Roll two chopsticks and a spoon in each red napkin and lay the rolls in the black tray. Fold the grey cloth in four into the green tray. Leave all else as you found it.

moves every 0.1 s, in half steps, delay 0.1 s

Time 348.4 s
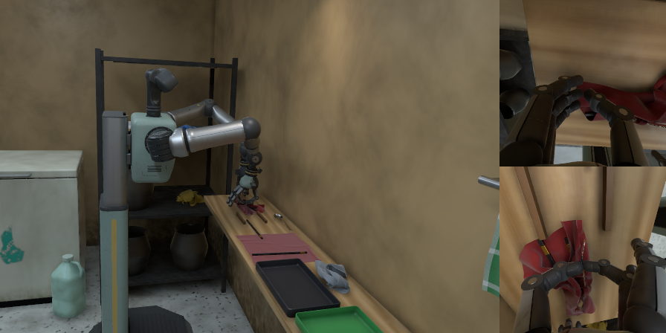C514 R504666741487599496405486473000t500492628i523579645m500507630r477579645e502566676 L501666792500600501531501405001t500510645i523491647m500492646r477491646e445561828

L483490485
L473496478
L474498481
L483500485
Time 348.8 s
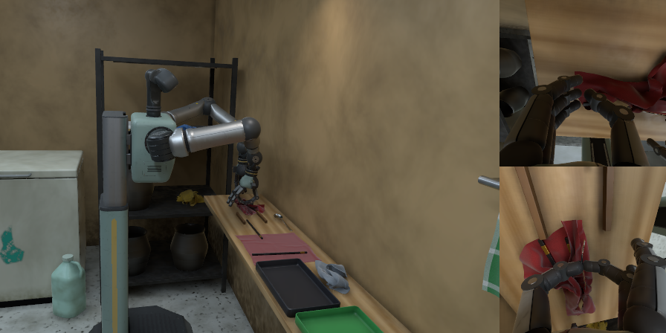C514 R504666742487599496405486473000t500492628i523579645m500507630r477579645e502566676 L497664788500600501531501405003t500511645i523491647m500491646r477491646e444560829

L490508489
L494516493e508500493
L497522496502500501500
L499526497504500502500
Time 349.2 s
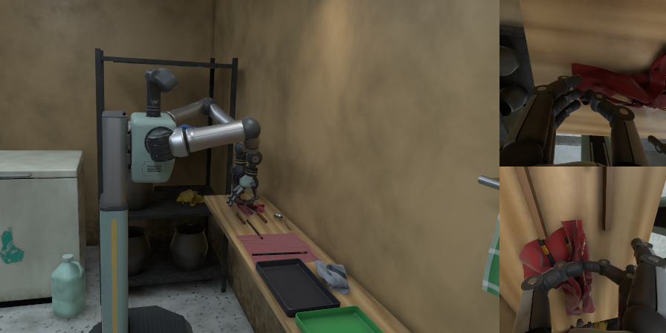C514 R504666742487599496405486473000t500492628i523579645m500507630r477579645e502566676 L495666787500600501531501405003t500511645i523491647m500491646r477491646e445560828

L497530496504500502500
L499528497504500502500
L499524497504500502500
L496522498504500500500
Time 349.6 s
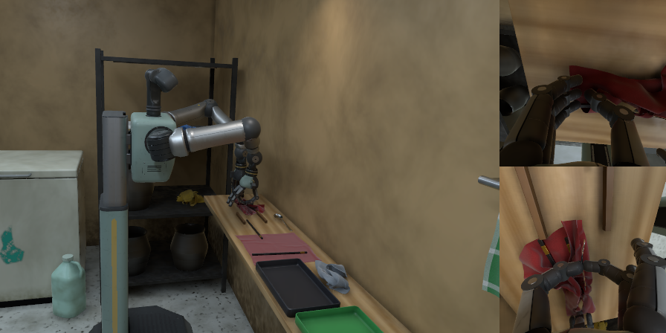C514 R504666742487599496405486473000t500492628i523579645m500507630r477579645e502566676 L495671786499600503531503405002t500511644i523491647m500491646r477491646e448562826

L496520500
Lt500505503
Lt500506504
Lt500508505
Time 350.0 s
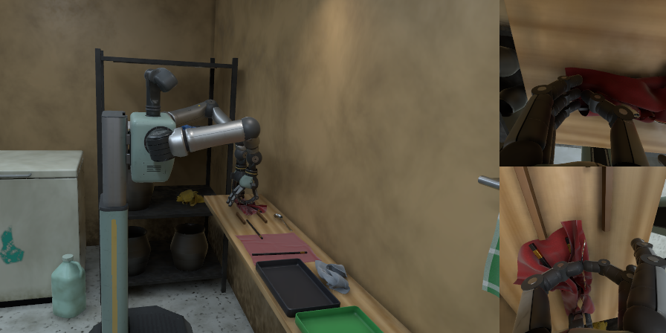C514 R504666741487599496405486473000t500492628i523579645m500507630r477579645e502566676 L496672786499600505531505405000t500506642i523491647m500490647r477491646e449563825

Lt500509505
Lt500510506
Lt500511506
Lt500512506
Lt500513506
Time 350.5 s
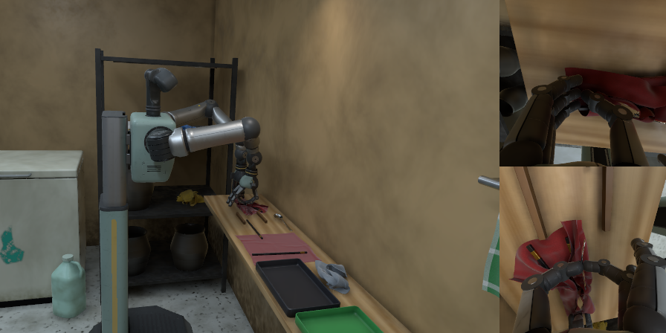C514 R504666741487599496405486473000t500492628i523579645m500507630r477579645e502566676 L496671786499600505531505405000t500506643i523491647m500490647r477491646e449563825

R500500496 Lt500514506
R502500492 Lt500515506
R503500488 Lt500516506
R504500486 Lt500517507
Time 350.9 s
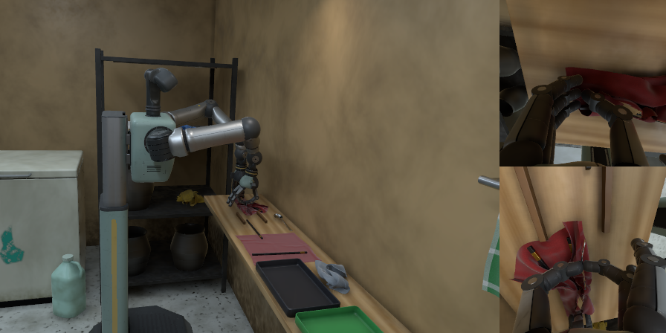C514 R504666740487599496405486473000t500492628i523579645m500507630r477579645e503566675 L496671786499600505531505405000t500507643i523491647m500490647r477491646e448563826

R505500485 Lt500517507
R506498483 Lt500518507
R505498480
R505498480 L494522499t500518506
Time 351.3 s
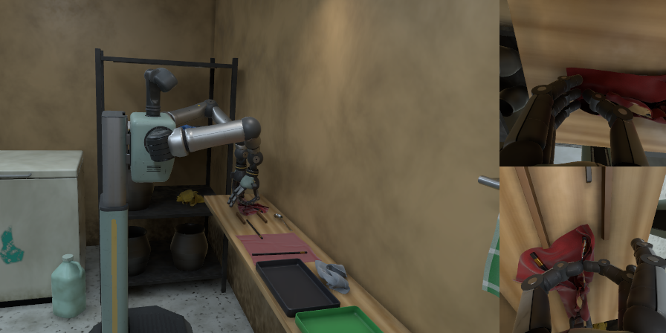C514 R506666737487599496405487473000t500492628i523579645m500507630r477579645e503565673 L496671786500600505531505405001t500509644i523491647m500490647r477491646e448562826

R505500480 Lt500518506
R508500479 Lt500519506
R508498477
R506498478
